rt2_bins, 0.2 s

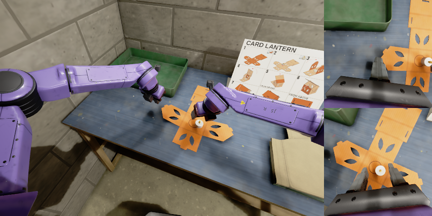R 556 -113 75, 39 10 -91, 27 -96 1, 58. L 612 87 87, 34 -15 -93, -41 -91 0, 0. Base. Camera 128 9 593, 65 8 -75, 12 -99 0

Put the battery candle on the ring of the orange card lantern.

0 129 125 106 128 128 128 98 128 128 128 128 128 128 255 128 128 128
